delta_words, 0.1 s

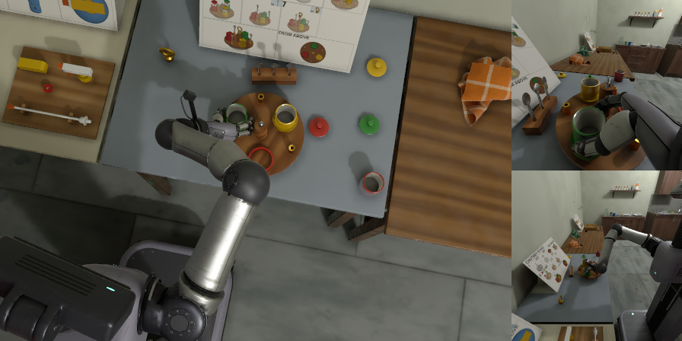R -54 1318 403, 31 71 63, 90 0 -43, 60, tips 13 3 104, 20 76 105, 6 75 105, -8 34 51. Base. Camera 1411, 0 98 20, 100 0 0

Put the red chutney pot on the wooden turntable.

R left 3 up 27 near 6 open 5t500497500i500503500m500503500r500500503 B500500500
